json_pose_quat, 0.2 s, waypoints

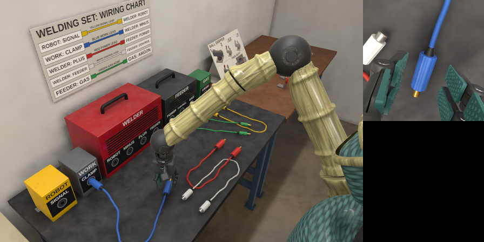R 675 -10 70, 4 -8 -100, 89 45 0, 50. Base. Camera 147 524 932, 52 -61 -60, -76 -64 0
{"arm": {"position": [0.675, -0.010, 0.070], "rotation": [0.038, 0.524, 0.851, -0.026], "gripper": 0.050}, "base": [0.000, 0.000, 0.000]}

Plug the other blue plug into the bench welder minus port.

{"arm": {"position": [0.675, -0.010, 0.068], "rotation": [0.038, 0.522, 0.851, -0.027]}, "base": [0.000, 0.000, -0.001]}
